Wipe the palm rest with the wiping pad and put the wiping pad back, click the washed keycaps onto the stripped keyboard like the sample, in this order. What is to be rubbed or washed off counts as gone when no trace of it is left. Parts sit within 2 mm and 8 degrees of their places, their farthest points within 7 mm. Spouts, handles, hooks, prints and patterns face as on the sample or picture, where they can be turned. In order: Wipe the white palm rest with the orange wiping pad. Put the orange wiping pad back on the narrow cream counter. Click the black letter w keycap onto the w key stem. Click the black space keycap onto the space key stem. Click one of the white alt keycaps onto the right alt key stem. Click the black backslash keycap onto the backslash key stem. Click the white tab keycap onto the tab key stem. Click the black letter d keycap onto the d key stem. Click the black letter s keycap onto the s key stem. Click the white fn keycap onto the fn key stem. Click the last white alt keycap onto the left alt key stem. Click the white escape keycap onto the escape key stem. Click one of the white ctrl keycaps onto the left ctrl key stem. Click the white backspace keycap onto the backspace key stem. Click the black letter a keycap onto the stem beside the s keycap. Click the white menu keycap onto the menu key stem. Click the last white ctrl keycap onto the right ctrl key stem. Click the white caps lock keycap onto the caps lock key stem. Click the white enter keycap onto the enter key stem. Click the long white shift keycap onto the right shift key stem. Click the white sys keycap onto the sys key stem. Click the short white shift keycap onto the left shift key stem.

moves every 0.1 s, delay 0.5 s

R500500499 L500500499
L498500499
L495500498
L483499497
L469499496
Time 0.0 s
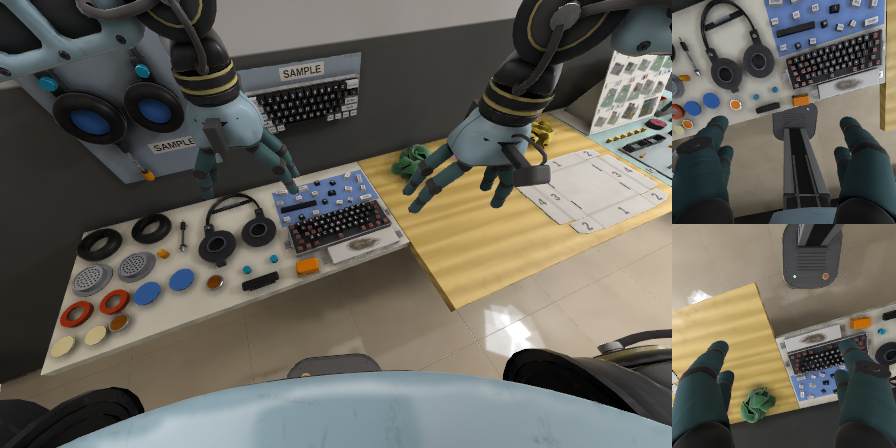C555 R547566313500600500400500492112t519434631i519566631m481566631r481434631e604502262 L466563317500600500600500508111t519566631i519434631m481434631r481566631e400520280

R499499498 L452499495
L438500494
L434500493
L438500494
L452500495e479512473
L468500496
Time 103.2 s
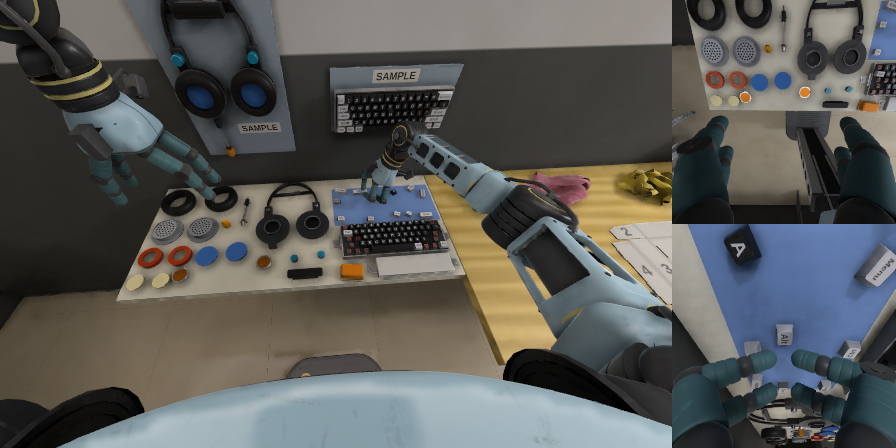C555 R525632372464593497509500400012t518486609i519514609m481514609r481486609e577573304 L434563314500600500600500508111t519566631i519434631m481434631r481566631e382530262

hold
Rt500505500i500495500m500495500r500505500
hold
Rt500505500i500495500r500505500
Rt500499500i500501500m500495500r500505500
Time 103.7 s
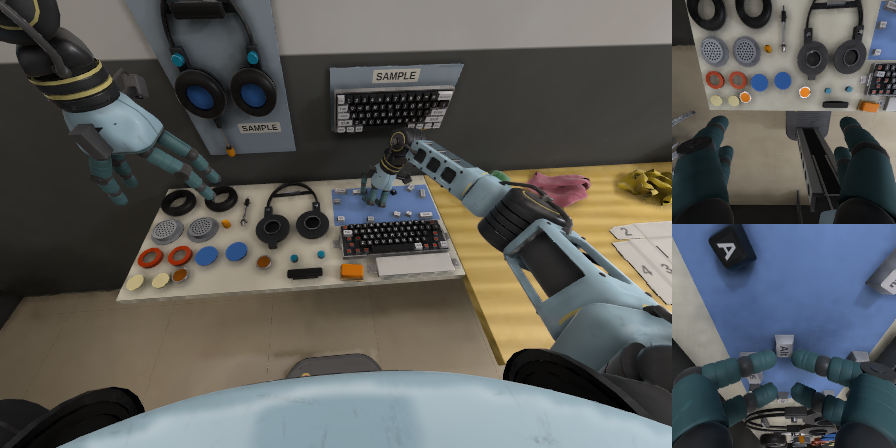C555 R525636372464593497509500400012t518486609i519514609m481514609r481486609e576575304 L434563314500600500600500508111t519566631i519434631m481434631r481566631e382530262

Rt500499500i500500499m500495500r500505500
Rm500495500r500505500
Rt500502499i500497499m500500499r500501499
Rt500503499i500496499m500499498r500501498
Ri500497499m500500498
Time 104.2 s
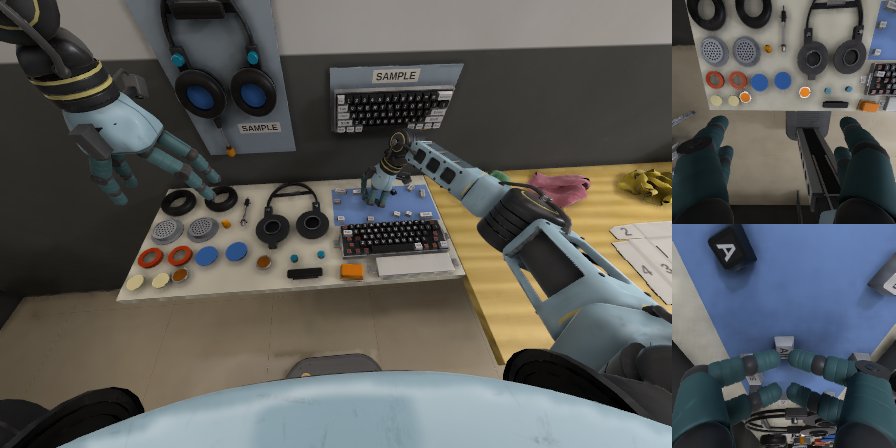C555 R525636372464593497509500400005t518490610i519511610m481509609r481491609e576575304 L434563314500600500600500508111t519566631i519434631m481434631r481566631e382530262

R500497498m500499499
R500494499i500497498m500499499
R500490499
R501487499
R501489498
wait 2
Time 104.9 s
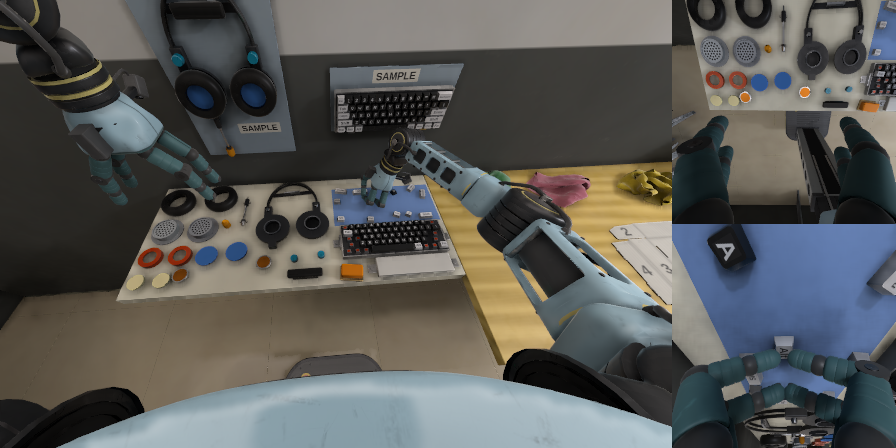C555 R525636372464593497509500400005t518490609i519511609m481507608r481493608e576575304 L434563314500600500600500508111t519566631i519434631m481434631r481566631e382530262

hold
hold
R500498497500498500500
R500496494500493500500
R499494486500482500500i500496497
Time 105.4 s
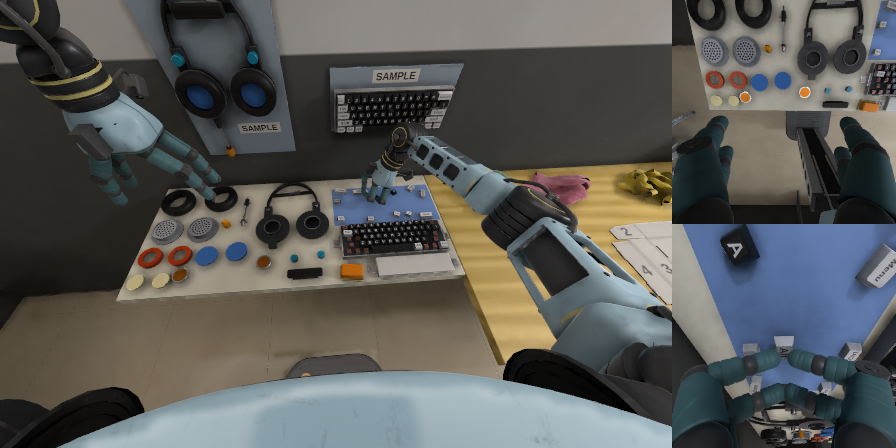C555 R525633372464593497509500400005t518490609i519511609m481507608r481493608e577574304 L434563314500600500600500508111t519566631i519434631m481434631r481566631e382530262

R499493477500470500500
R499491469500457500500m500498499
R499490463500448500500
R500489460499443501500t500503498r500502498
R501489459499441500500i500495497
R502492461499440500500m500498498r500503498
R503495462499440500500
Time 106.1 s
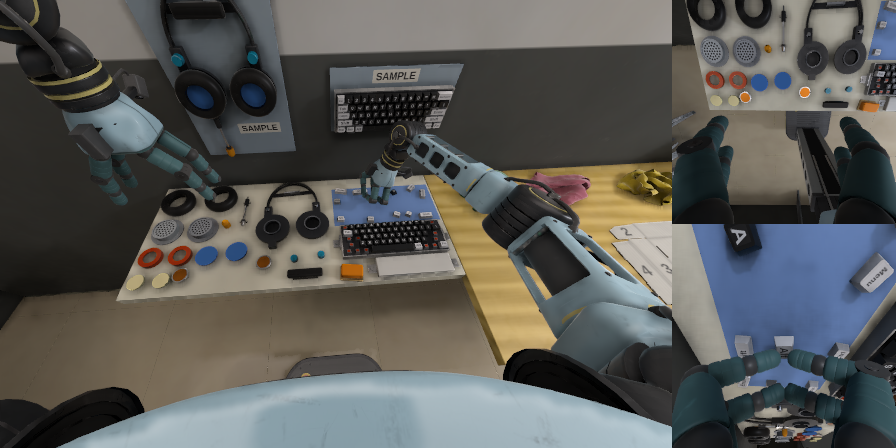C555 R525631367466594489531500405005t518490610i519511609m481507608r481493608e578573304 L434563314500600500600500508111t519566631i519434631m481434631r481566631e382530262

R504498463499440500500
R504499465499439500500
R504499467499439500500
R504499469499439500500e500489503
R503499470499440500500e501482505
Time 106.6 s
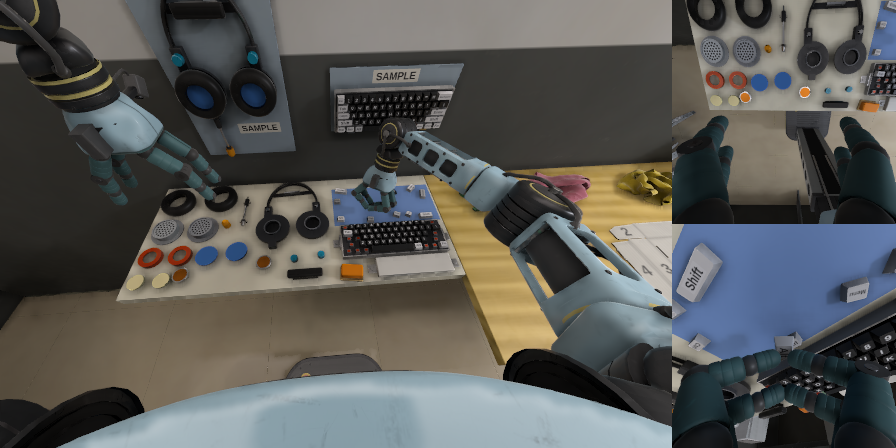C555 R525627351484594469590501456005t518490610i519511609m481507608r481494608e577571305 L434563314500600500600500508111t519566631i519434631m481434631r481566631e382530262

R503500472499440499500e503480504
R503500473499440499500
R501500474499441500500
R499500476499442500500
R498500478500445500500
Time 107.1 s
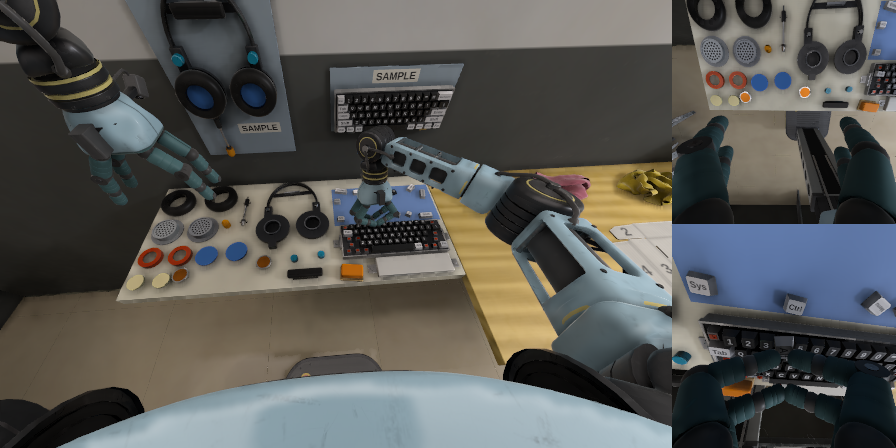C555 R527627338513594468592500539005t518490610i519511609m481507608r481494608e578568306 L434563314500600500600500508111t519566631i519434631m481434631r481566631e382530262

R498501482500455500500
R498501486499466500500
R499502491499479500500
R499502495
R500504498
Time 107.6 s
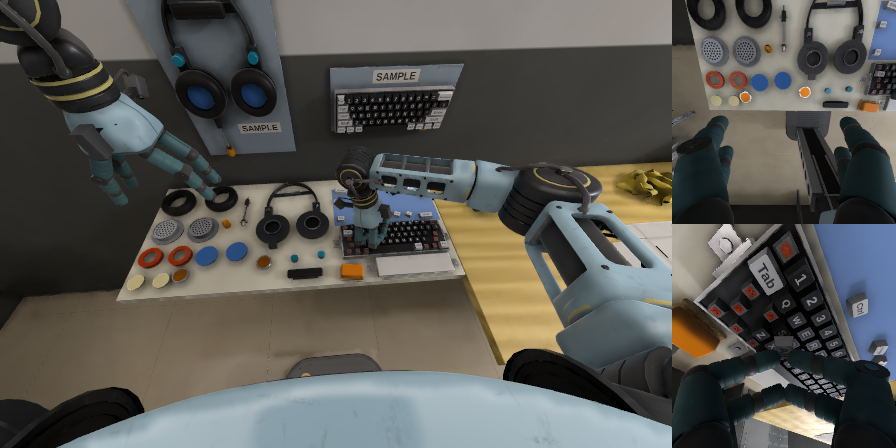C555 R527627328534594489532500595005t518490610i519511609m481507608r481494608e580563306 L434564314500600500600500508111t519566631i519434631m481434631r481566631e382530262

R500506499
R501508499
R501508499i500496497m500498499r500502499
Rt500501500i500499500m500499500r500501500
Rt500499500i500501500m500501500r500499500
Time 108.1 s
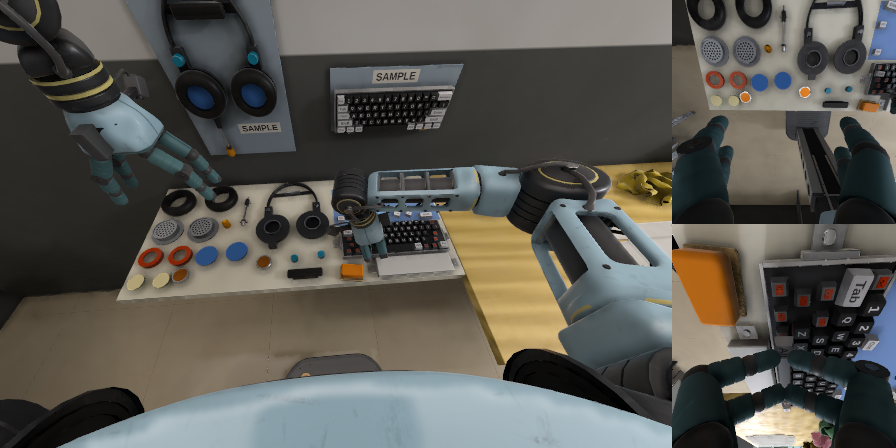C555 R527628324536593502494500600005t518490610i519511609m481507608r481494608e581562306 L434564314500600500600500508111t519566631i519434631m481434631r481566631e382530262

Rt500497500i500503500m500503500r500497500
hold
Ri500501500m500504500r500495500
Rm500503501
R501496499
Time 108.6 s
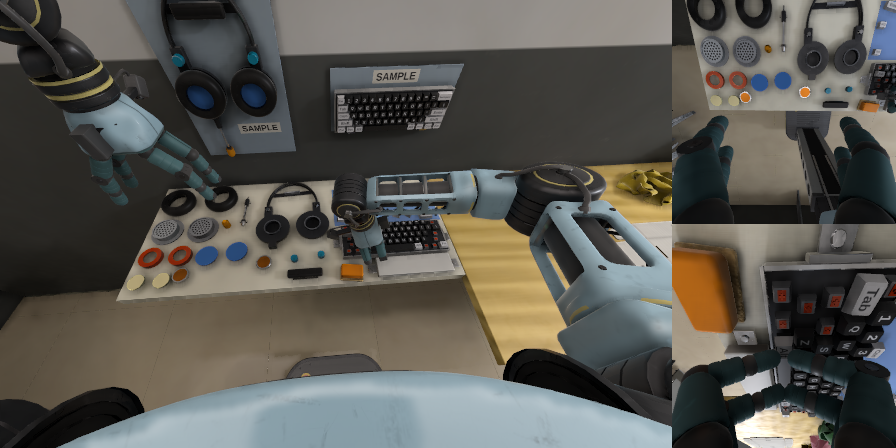C555 R527631324536593502494500600005t518490610i519511609m481507608r481494608e580563306 L434564314500600500600500508111t519566631i519434631m481434631r481566631e382530262

R502493499t500501500
R502493499
Rt500506500i500495500m500495501r500504501
hold
Rt500506499i500495500m500495500r500505500
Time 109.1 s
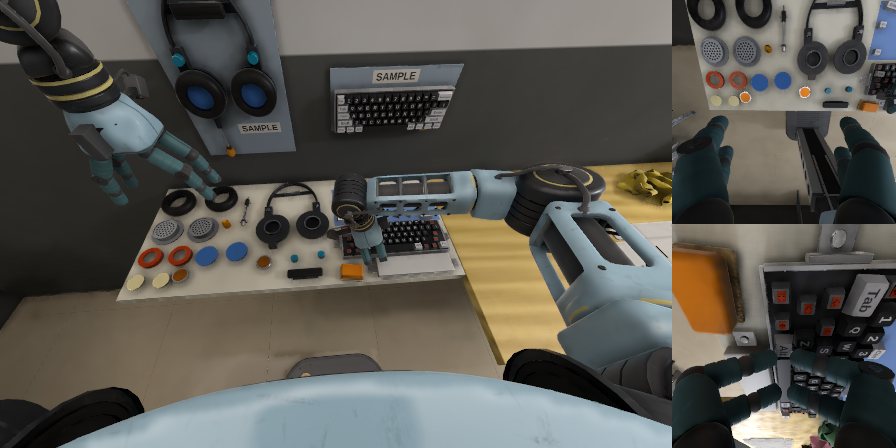C555 R527631324536593502494500600010t518487610i519513609m481511608r481489608e580563306 L434564314500600500600500508111t519566631i519434631m481434631r481566631e382530262

Rt500505500i500495500m500495500r500505500
Rt500501499i500498499m500498499r500502499
R500502499t500503498i500496497m500495497r500504497
R501505499t500502498i500497498m500496498r500503498
R501509499i500497498m500497498
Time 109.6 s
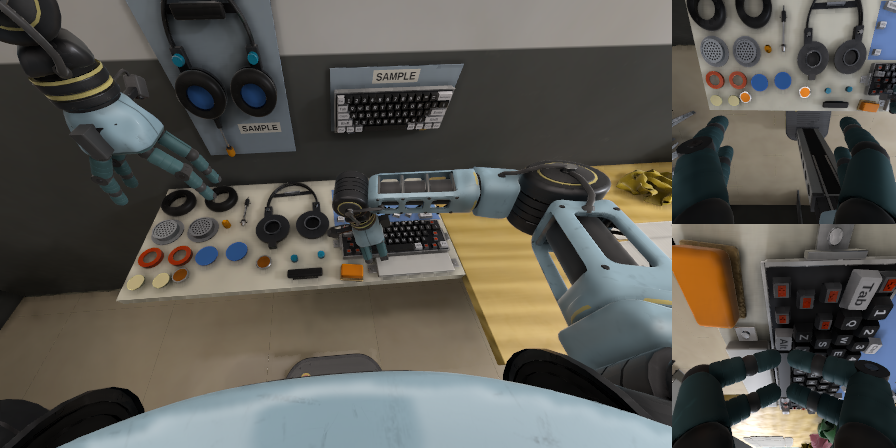C555 R527629324535594502494500600001t518492610i519509609m481508610r481491609e581562306 L434564314500600500600500508111t519566631i519434631m481434631r481566631e382530262

R502511499
R503512500m500497498
R504514499t500503499i500496498m500496497r500505497
R503513500
R503512500
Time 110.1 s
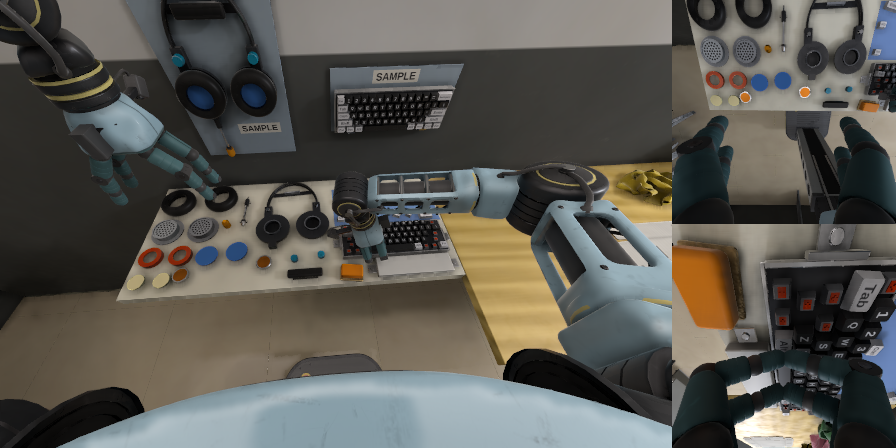C555 R527630324536593502494500600000t519494609i519507609m481505609r481493609e581563306 L434564314500600500600500508111t519566631i519434631m481434631r481566631e382530262

hold
hold
hold
R503507500
R503502500
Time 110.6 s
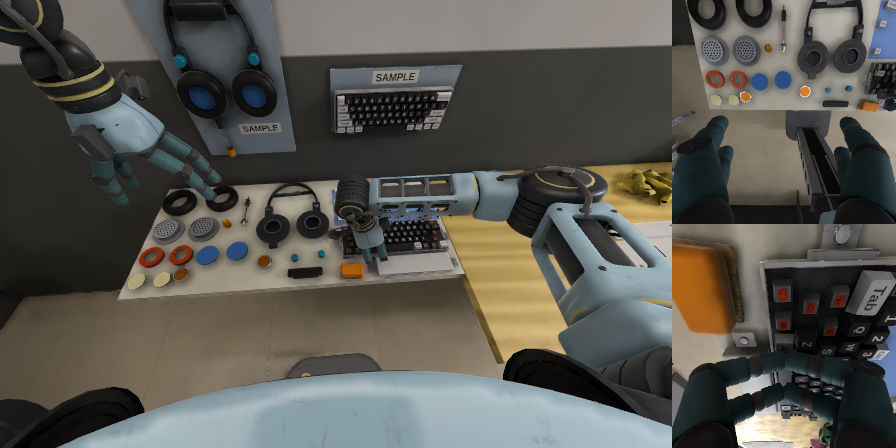C555 R527632325534594503494500600000t519495606i519507606m481505609r481494609e581564307 L434564315500600500600500508111t519566631i519434631m481434631r481566631e382530264

R504494501
R506487503500502497500
R515486511500507497500t500500501i500498500m500498498r500502498
R525488519500512497500t500496500i500502500m500503499r500497499
R538493531500520496500t500493500i500505500m500506499r500495500
R549496541500525494500m500506500r500495500
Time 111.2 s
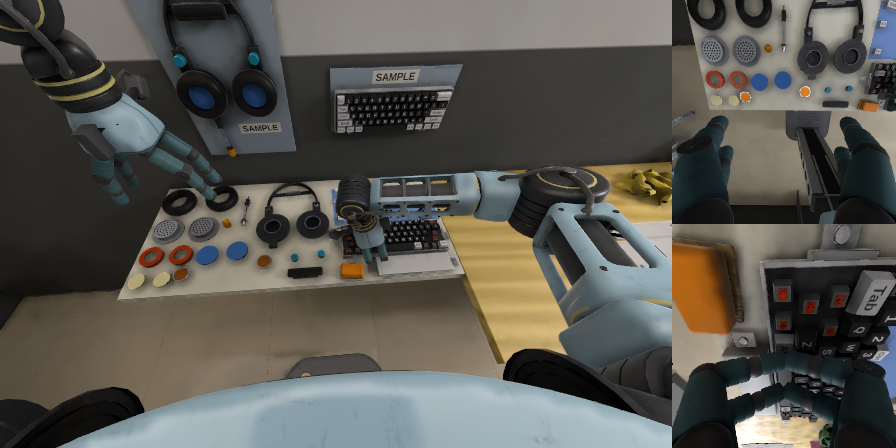C555 R527632325534594502493500600000t519495606i519506606m481505609r481494609e582564307 L434564315500600500600500508111t519566631i519434631m481434631r481566631e383530263

R556498548499529494500t500494500i500505500m500506500r500495500
R558499550499530494500r500496500
R555499548499529494500t500498500
R549501542499526495500
R536505531499520496500
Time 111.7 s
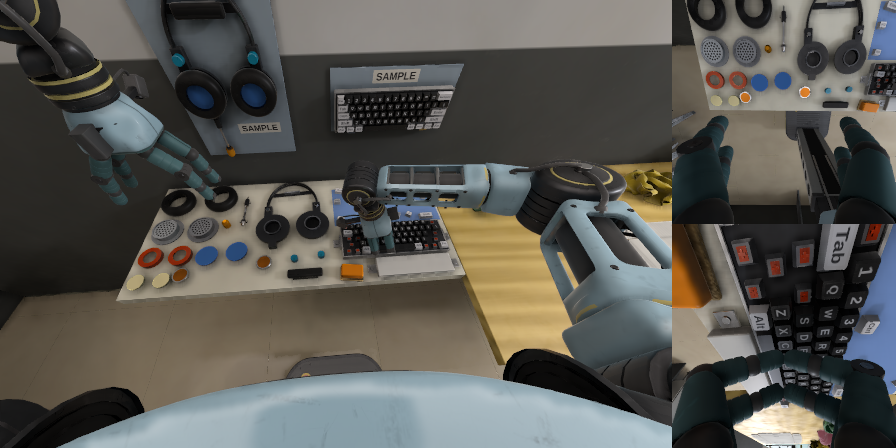C555 R534628330537593498505501600001t519491609i519509609m481508609r481491608e584561305 L434563314500600500600500508111t519566631i519434631m481434631r481566631e382530262

R523509520500513497500
R512510510
R505508504
R502505500
hold
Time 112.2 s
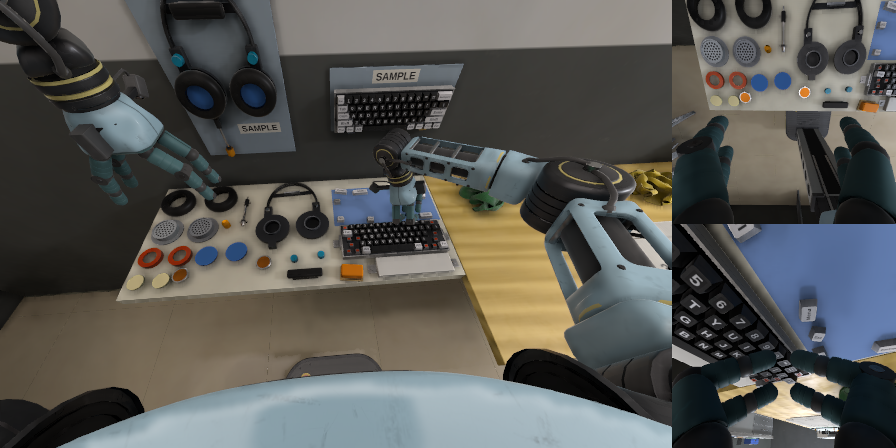C555 R558628350539589477547501588011t519486609i519513609m481514609r481486609e583561305 L434563314500600500600500508111t519566631i519434631m481434631r481566631e382530262

hold
hold
hold
R501505499
R501509499
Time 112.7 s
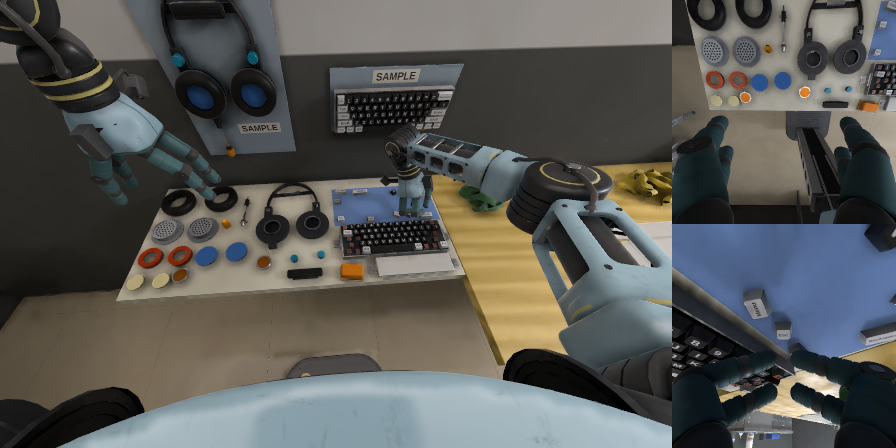C555 R562631354539588474554500584011t519486609i519513609m481514609r481486609e581562306 L434563314500600500600500508111t519566631i519434631m481434631r481566631e382530262

R501512499
R500512499
R500508499
hold
hold
Rt500505500i500495500m500495500r500505500
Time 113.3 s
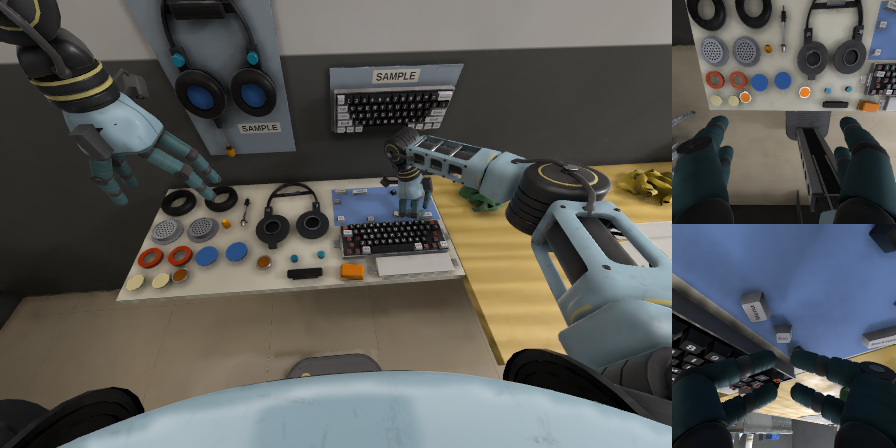C555 R562633354539588474554500584011t519486609i519513609m481514609r481486609e581563306 L434563314500600500600500508111t519566631i519434631m481434631r481566631e382530262

hold
R501500499t500505500
Rt500505500i500495500m500495500r500505500
Rt500499500i500501500m500495500r500505500
Rt500500499r500505500
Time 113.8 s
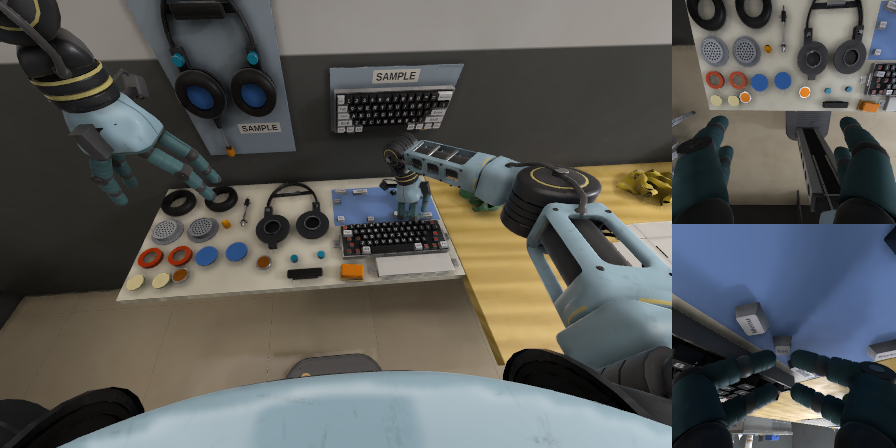C555 R562636354539588474554500584011t519486609i519513609m481514609r481486609e580564306 L434564314500600500600500508111t519566631i519434631m481434631r481566631e382530262

Rt500502498i500497498m500500499r500500499
Rt500504498i500495497m500498497r500502497
Rm500497497
R500497499
R500494499i500494497
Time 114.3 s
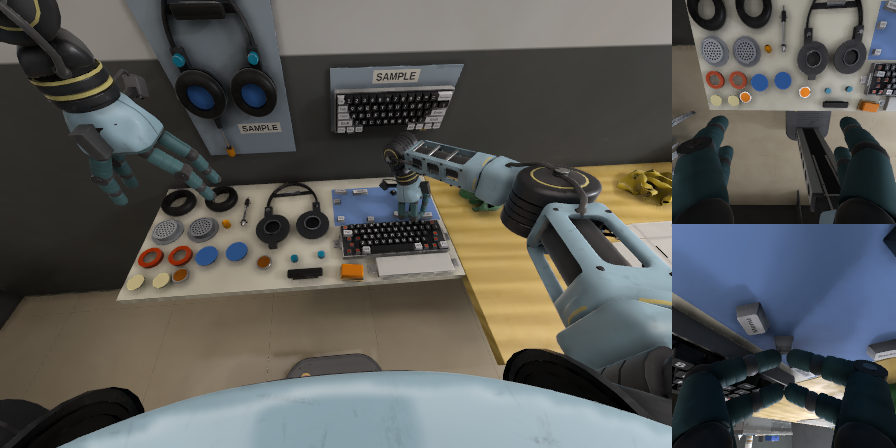C555 R562636354539588475554500584004t519490610i519510610m481507609r481493609e580564306 L434564314500600500600500508111t519566631i519434631m481434631r481566631e382530262

R500490499
R501487498
R501489498
hold
hold
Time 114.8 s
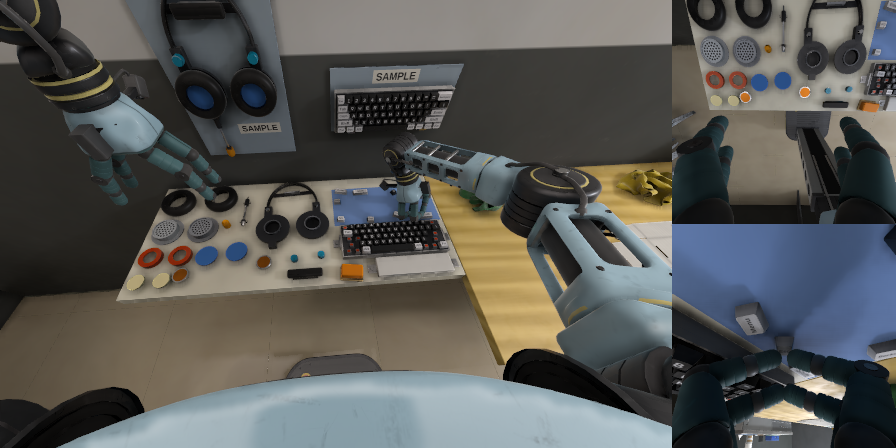C555 R562635354539588474554500584004t519491609i519511610m481506608r481493608e580564306 L434564314500600500600500508111t519566631i519434631m481434631r481566631e382530262

hold
hold
R500497499
R500493499
R498488498500501500500
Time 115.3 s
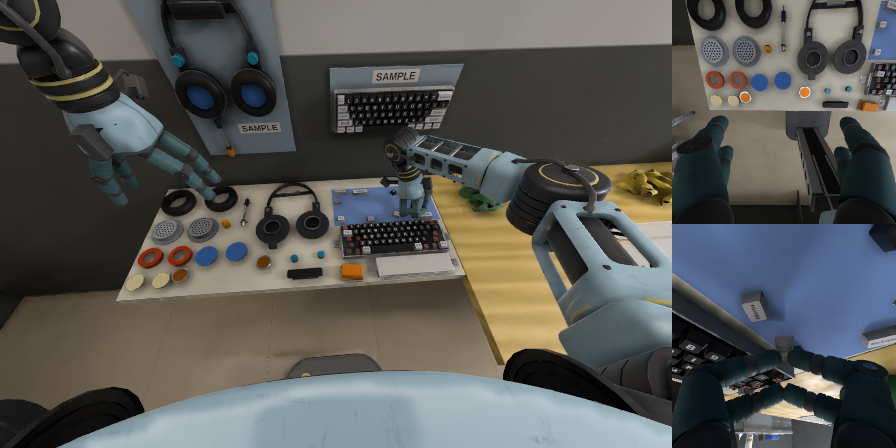C555 R562632354539588474554500584004t519490609i519510610m481506608r481493608e581563306 L434564314500600500600500508111t519566631i519434631m481434631r481566631e382530262

R493484496500504500500
R479486490500511500500
R463491485500519500500
R445495479500527500500
R432498474500533500500e469502507
R425499471500537500500
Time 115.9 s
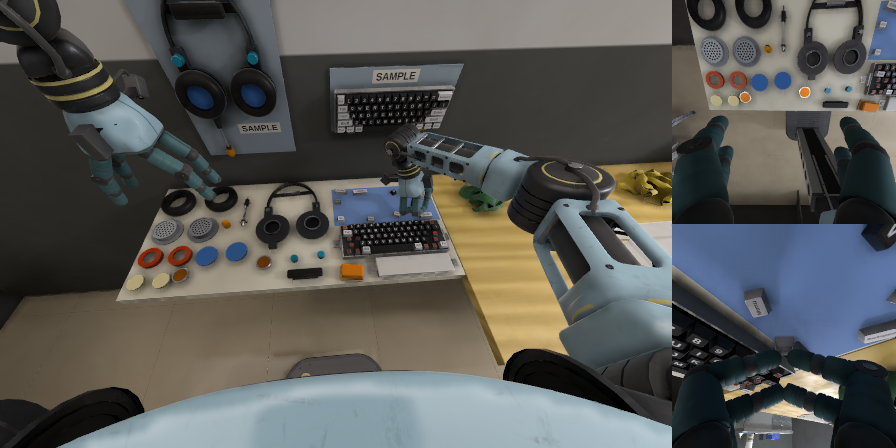C555 R562630354539588474555500584004t519490609i519510610m481506608r481493608e581562306 L434564314500600500600500508111t519566631i519434631m481434631r481566631e382530262

R422499471500539500500
R422499472500539501500
R426500474500537501500
R439501479499531501500
R455501484499523501500
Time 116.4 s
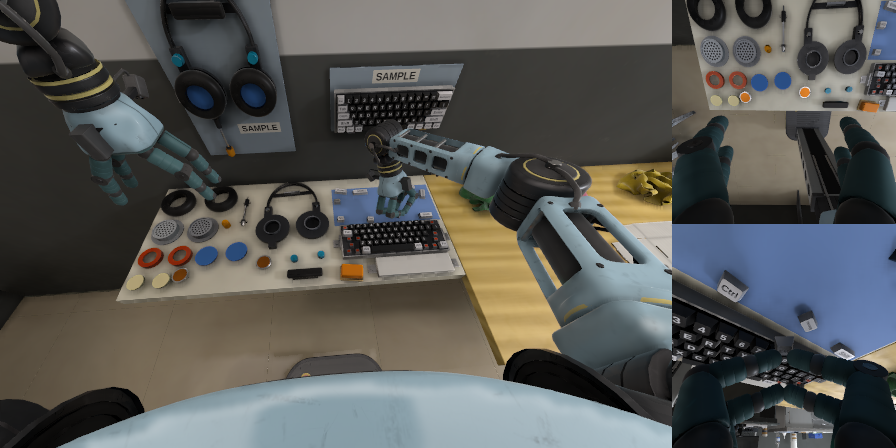C555 R539626346527588462581500558004t519490609i519510610m481506608r481493608e572562308 L434563314500600500600500508111t519566631i519434631m481434631r481566631e382529262

R473502489500514501500
R487502494500507501500
R495504497
R499506498
R501508499
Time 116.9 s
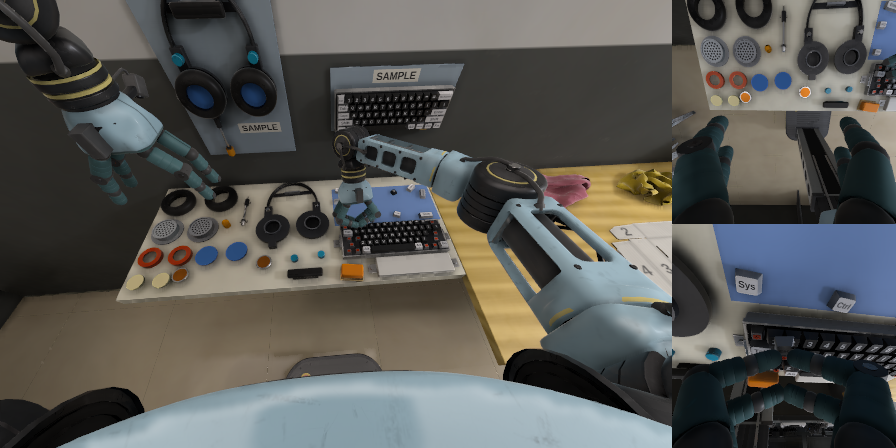C555 R511627337507588454599499515004t519490609i519510610m481506608r481493608e562565309 L434563314500600500600500508111t519566631i519434631m481434631r481566631e382529262

R501508499t500502499i500495496m500499499r500502499
Rt500501500i500498499r500501500
Rt500499500i500501500m500501500r500499500
Rt500497500i500504500m500503500r500497500
Rt500496500m500503500r500497500
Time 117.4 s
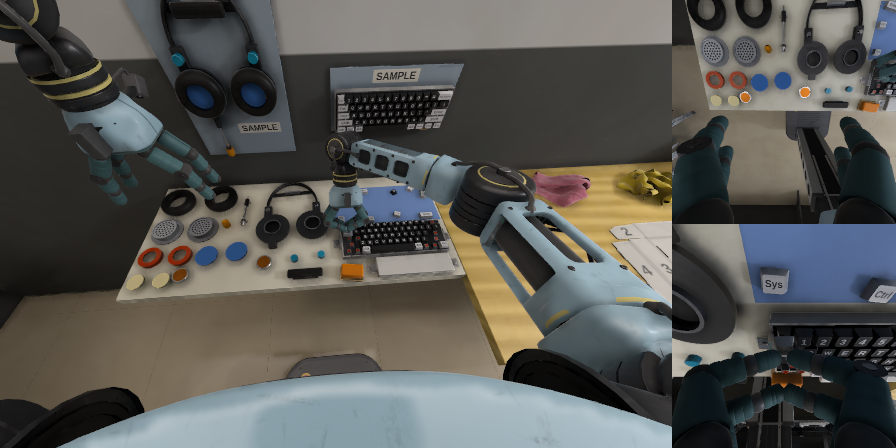C555 R507628335504588453600500508004t519490609i519510610m481506608r481493608e560566309 L434563314500600500600500508111t519566631i519434631m481434631r481566631e382529262

Rt500498500i500502500m500504500r500496500
Ri500501500
hold
hold
R501496499i500501501
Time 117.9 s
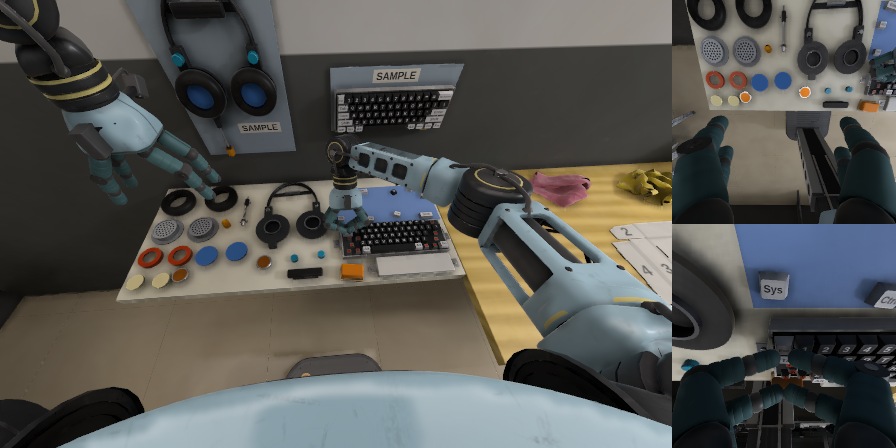C555 R507630335504588453600500509008t519488610i519512610m481508608r481491608e560567309 L434563314500600500600500508111t519566631i519434631m481434631r481566631e382529262

R501493499
R501493499m500501500
Rt500506499i500494499m500496501r500504501
R502498498
Rt500505500i500494499r500504501
Rt500504500i500494499m500495500r500505500
